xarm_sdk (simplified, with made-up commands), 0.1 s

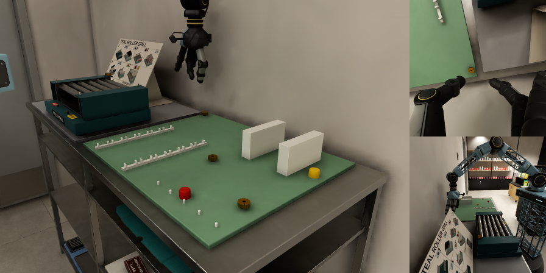R 816 -205 171, 0 0 -100, 57 82 0, 53, tips 0 -40 176, 30 123 159, 0 37 178, -30 122 160. Base. Camera -227 -853 384, 81 47 -36, 50 -86 0
arm.set_servo_cartesian([815.8, -205.3, 170.5, -179.9, -0.1, 145.5])
arm.set_gripper_position(296)
arm.move_thumb(0.0, -39.6, 175.8)
arm.move_index(30.3, 122.6, 159.0)
arm.move_middle(0.0, 36.8, 177.9)
arm.move_ring(-30.3, 121.6, 159.7)
base.move(0.0, 0.0, 0.0)

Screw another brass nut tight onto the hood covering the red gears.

arm.set_servo_cartesian([820.0, -233.4, 121.2, -180.0, 0.0, 149.0])
arm.set_gripper_position(297)
arm.move_thumb(0.0, -39.0, 175.5)
arm.move_index(30.3, 125.0, 156.6)
arm.move_middle(0.0, 37.2, 177.9)
arm.move_ring(-30.3, 125.8, 155.7)
